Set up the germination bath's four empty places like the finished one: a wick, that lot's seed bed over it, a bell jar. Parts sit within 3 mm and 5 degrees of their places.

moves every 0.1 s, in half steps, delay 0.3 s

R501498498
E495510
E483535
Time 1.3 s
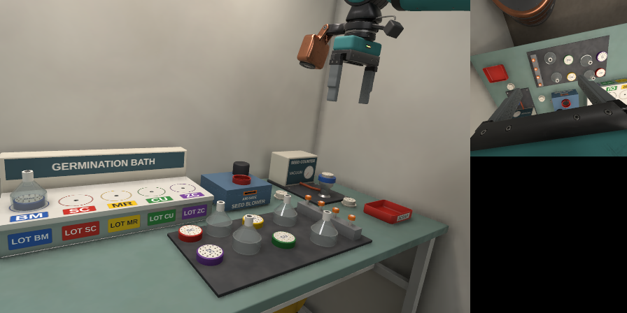C512 R566500423500600500419500441110

E467569
E453598
E447610
E451600
E466570
hold
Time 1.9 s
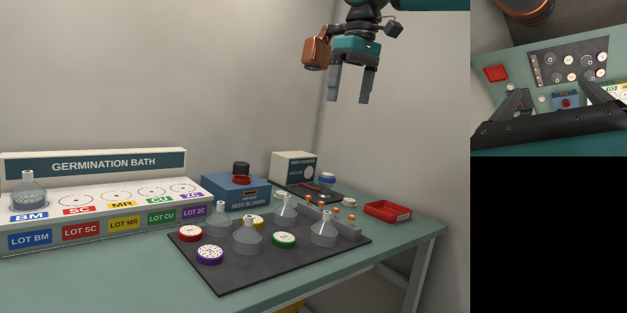C512 R565500423500600500419500441110

hold
hold
hold
hold
hold
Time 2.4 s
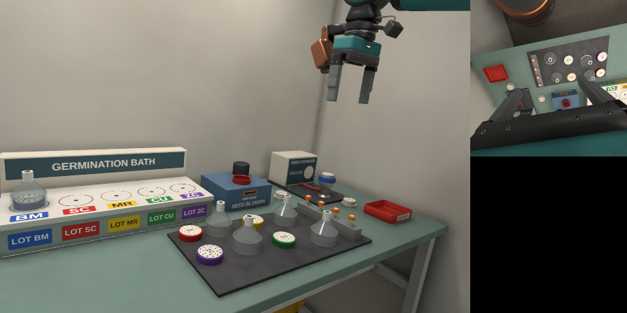C512 R565500423500600500419500441110

hold
B504506500
B512517500
B522531500
B529542500
B533547500
B532546500
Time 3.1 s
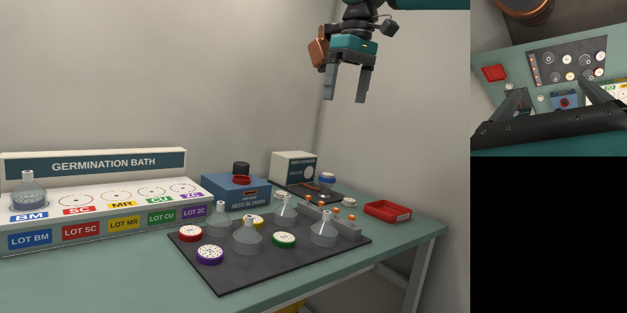C512 R561500423500600500419500441110

B527539500
B518527500
B508512500
hold
hold
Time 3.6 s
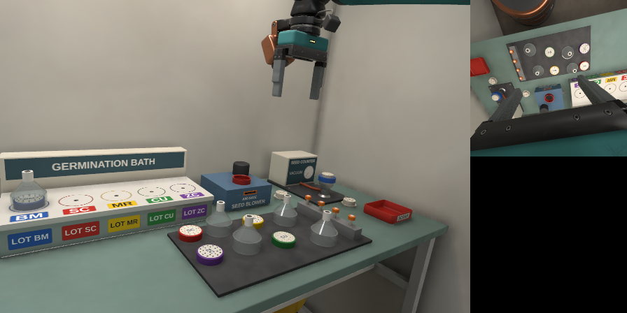C512 R533501422500600500419500441110

hold
hold
hold
hold
R510508510500500500460
